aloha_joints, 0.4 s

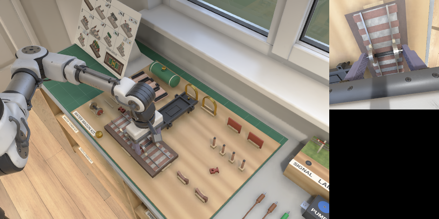R joints -53 82 100 132 -77 -88 -161, 577 -84 62, -1 0 -100, -99 16 1, 75. Torso joints 644. Base. Camera 236 -476 817, 49 44 -75, 62 -78 -5
[-0.926, 1.426, 1.749, 2.301, -1.351, -1.542, -2.804, 0.69, 0.644, 0.000, 0.000, 0.000]

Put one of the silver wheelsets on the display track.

[-0.926, 1.422, 1.757, 2.299, -1.341, -1.538, -2.803, 0.79, 0.644, 0.000, 0.000, 0.000]
